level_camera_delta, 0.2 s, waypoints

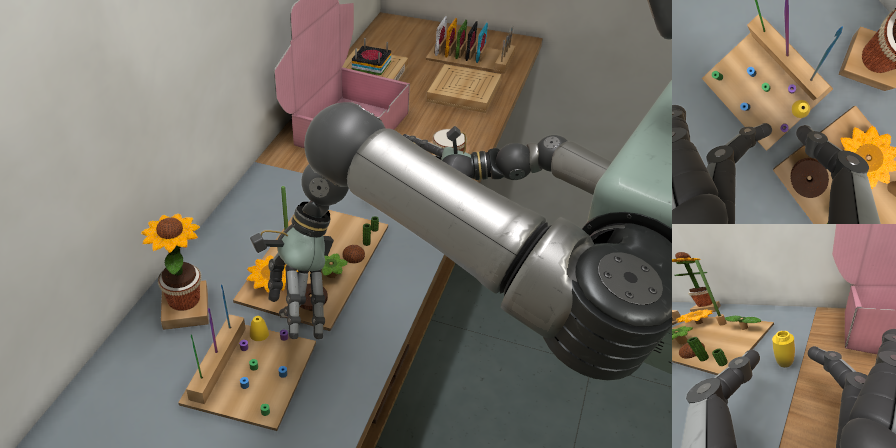R 121 996 1349, -98 17 5, 5 0 100, 56, tips 0 -38 145, 23 103 129, 0 36 146, -23 103 129. L -113 963 948, -35 90 -24, -43 7 90, 28, tips 0 24 145, 23 -102 129, 0 -22 147, -23 -102 129. Base. Camera 1061, -1 64 77, 100 2 0

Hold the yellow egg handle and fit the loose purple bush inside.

R500500500500500500500t500500500i500500500m500500500r500500500 L507526501500500500501t500501500i500500500m500500500r500500500 B500500500
